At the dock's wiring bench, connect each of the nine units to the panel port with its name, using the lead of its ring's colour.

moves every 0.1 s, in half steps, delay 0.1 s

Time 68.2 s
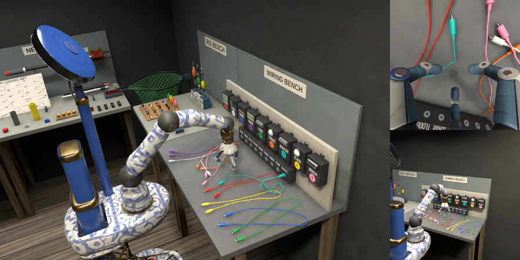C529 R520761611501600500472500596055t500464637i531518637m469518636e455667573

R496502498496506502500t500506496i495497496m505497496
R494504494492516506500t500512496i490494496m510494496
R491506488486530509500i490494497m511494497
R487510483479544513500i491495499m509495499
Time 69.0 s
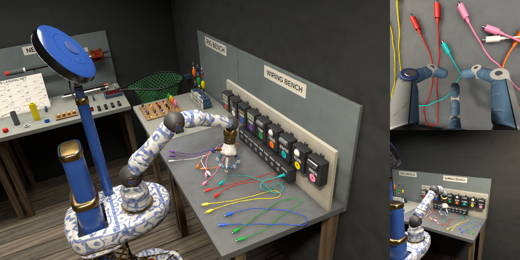C529 R515764604480594474526531591025t500478633i517510633m483510633e461675584

R485514481458558504500t500505497i495497496m505497496
R485516483464544500500t500503500i499500500m501499500
R487516483476526499500t500502499i496498498m504498498
R489514485490510500500t500500502i501501502m499501502
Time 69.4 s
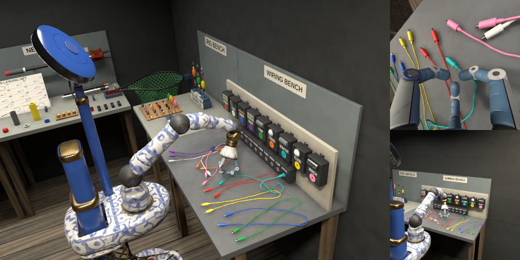C529 R511767601468586460552551568019t500482631i514508631m485508631e464681591

R492510490t500501499i498499499m502499499
Rt500500501i502501501m498501501
hold
Ri502501501m498501501
hold
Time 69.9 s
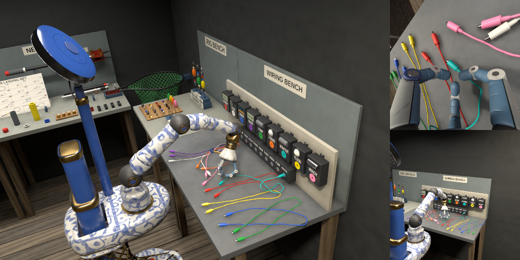C529 R510768599467585459554553566019t500482632i515509632m485509632e464682591

R498502496
R494508494
R492516492500502500500
R490522490500504500500
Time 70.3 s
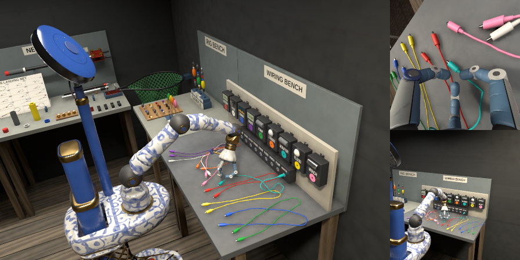C529 R509770598467585459554553566020t500482632i515509632m484509632e464681591

R492526492
R496524496
R500520500
R500516500
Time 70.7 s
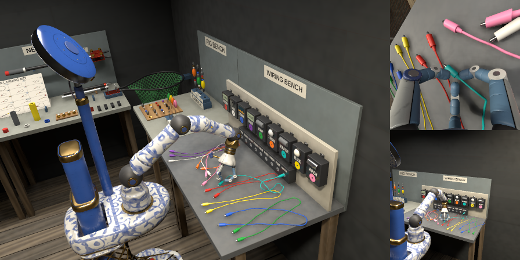C529 R508775597467585459555553565020t500482632i515509632m484509632e465683591

R500512500
hold
R500506498
hold
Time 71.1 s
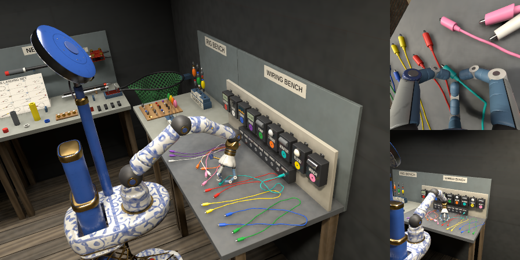C529 R508776597467585460555552565020t500481632i515508632m485508632e466683591

R498506500i500501501m500501501
hold
hold
Ri498500501m502500501
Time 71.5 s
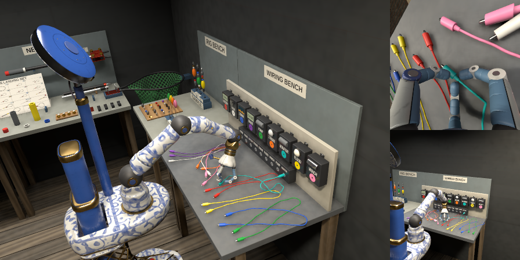C529 R508776597467585460555552565020t500481632i515508632m485508632e466683591

Ri496499501m504498501
hold
Ri496498500m504498500
Rt500500501i495498500m505498500
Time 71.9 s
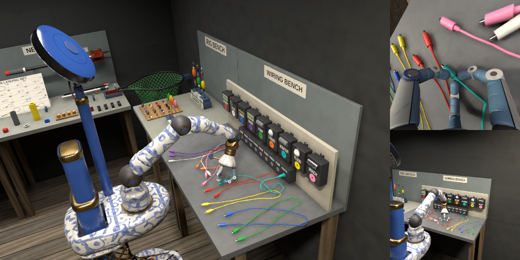C529 R508776597467585460555552565015t500481632i512507633m488507633e466683591

Ri495498500m505498500
Rt500500501i495498500m505498500
Rt500502500i497499498m503499498
Rt500504499i495498496m506497496
hold
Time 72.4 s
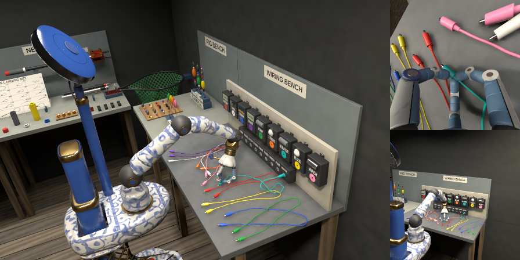C529 R508777597467585459555553565011t500481632i509505633m491505633e466683591

hold
R498492498t500504499
R500478498500498500500
R504454496506486500500t500503499i494498497
R510436496510470500500m506498496
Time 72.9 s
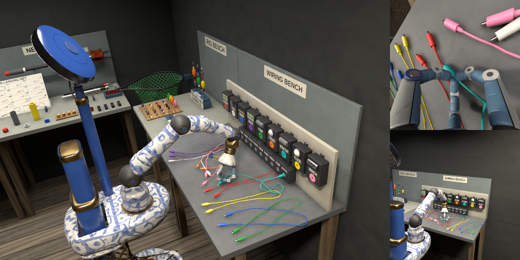C529 R508773597467585459554552566007t500485631i509504632m491504633e465682590

R520430491514450501500t500502499i493497496m507497495
R531432485518432499500t500503499i492497495m508497495
R539442480516422499500t500503499m509497494
R543452480510420498500t500503499i491497494m510497494
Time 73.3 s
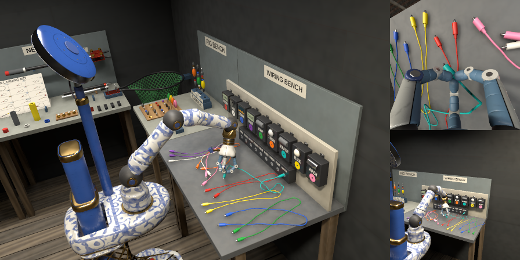C529 R515758594487591459515542589005t500487630i509503633m491503633e456671584

R547460482506418500500t500503499i490496493m510496493
R547464480500418500500t500503499i489496492m511496492
R545470478494420498500t500503499i488496492m512496492
R545474480490418498500i487496491m513496491
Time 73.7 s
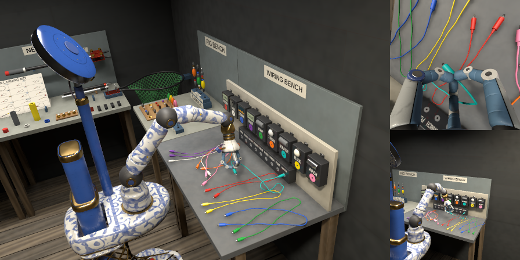C529 R526750589512591460461541582003t500490629i509501632m492501633e451665579

R547474482486418497500t500503499i486496491m514496491e479482473
R547476482480420497500t500504499i485495490m515495490
R549478480474422495500t500504498i484495489m515495489
R549478482468424494500t500505498i483494488m516494488
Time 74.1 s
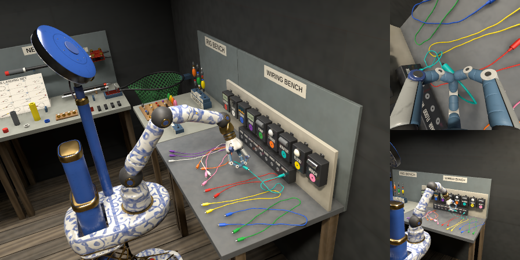C529 R536746586534586462427549547002t500490629i509501633m492501633e448663575

R551480482464426496500t500506497i483494487m517494487
R553482485460428494500i482494486m518493486
R557482487456432494500t500507496i481493485m519493485
R561482489452436494500t500508495i480493484m520492484
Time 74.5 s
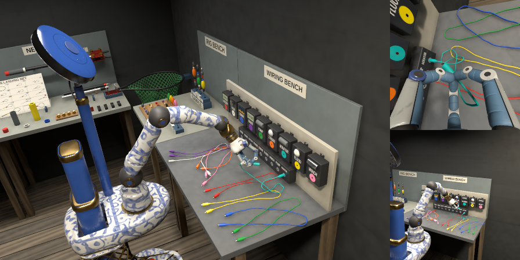C529 R548741583557575465418556487002t500491630i508501634m492501634e445661573

R566486495450440494500i480492483m520492483
R568490503452448492500t500509494i479492482m521492482
R568494511462462492500
R559498517478478495500
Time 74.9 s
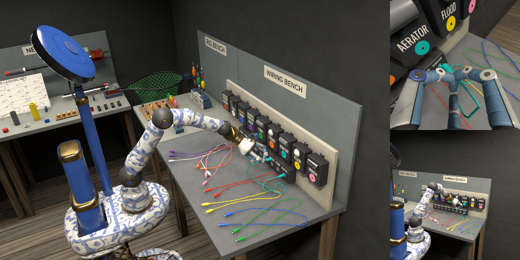C529 R564737583574559468437544436001t500491630i508501634m492501634e451664574

R543500514490492498500
R528500509496498498500
R514500507
hold
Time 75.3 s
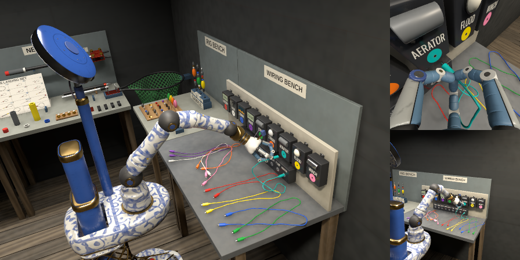C529 R571737585576557468440541431001t500491630i508501634m492501634e455668575

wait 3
Rm521491481
hold
hold
R502498500
R506498500
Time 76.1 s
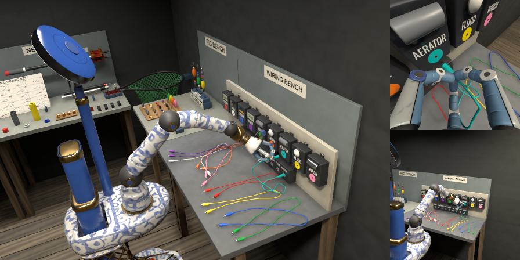C529 R571737585576557469441542431001t500491630i508501634m492501634e455668575

R510498502
R510500502
R510500502
R510498502
